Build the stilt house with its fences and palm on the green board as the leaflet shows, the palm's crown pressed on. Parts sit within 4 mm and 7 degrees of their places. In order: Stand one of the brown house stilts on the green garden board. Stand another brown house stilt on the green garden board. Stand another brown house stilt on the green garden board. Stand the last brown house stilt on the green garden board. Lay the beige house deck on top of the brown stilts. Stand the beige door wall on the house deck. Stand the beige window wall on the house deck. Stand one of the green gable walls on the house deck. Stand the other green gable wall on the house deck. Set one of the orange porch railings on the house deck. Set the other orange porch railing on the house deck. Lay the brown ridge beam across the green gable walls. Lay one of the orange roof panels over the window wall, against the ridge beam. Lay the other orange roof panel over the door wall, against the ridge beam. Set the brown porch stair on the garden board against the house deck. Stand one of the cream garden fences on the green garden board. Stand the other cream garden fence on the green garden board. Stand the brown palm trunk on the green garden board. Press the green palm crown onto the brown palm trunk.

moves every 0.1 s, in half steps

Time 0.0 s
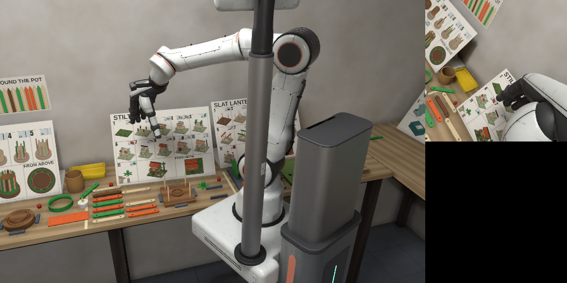C527 R441638544501600500436501577136t521485675i530648677m506649678r482650673l460647646e555552474

hold
B498498499
B494493495
R503498501 B487486490
B480479485
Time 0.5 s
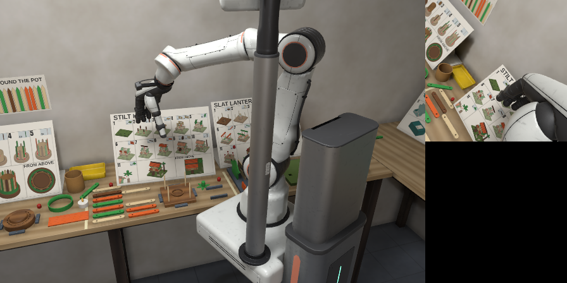C527 R448639547501600500437501578136t521485675i530648677m506649678r482650673l460647646e558552474

B474473480
B469467475
B465462472
B461458469
B457455466
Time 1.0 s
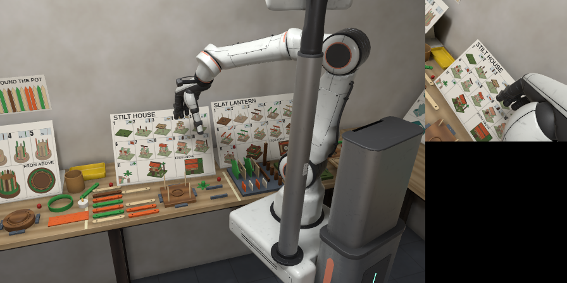C527 R484638555501600499446501584136t521485675i530648677m506649678r482650673l460647646e584552471

B454454465
B452452464
B453451464
B454452464
B455453464
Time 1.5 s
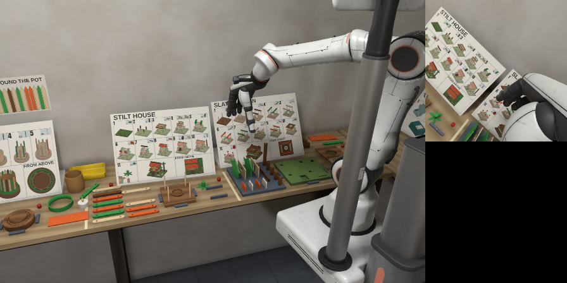C527 R528638558501600499457501590136t521485675i530648677m506649678r482650673l460647646e621552462

B457456466
B460458469
B465463473
B470468476
B475473480
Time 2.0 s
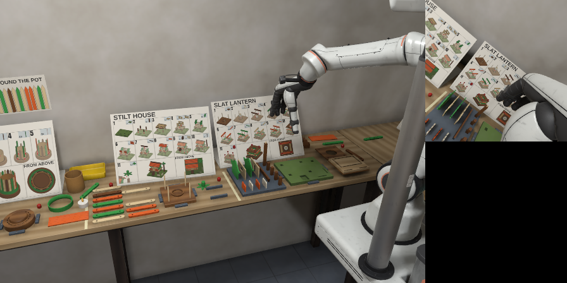C527 R571638557500600499468501595136t521484675i530648677m506649678r482650673l460647646e649552451

B481480485
B487487490
B494493495
hold
hold
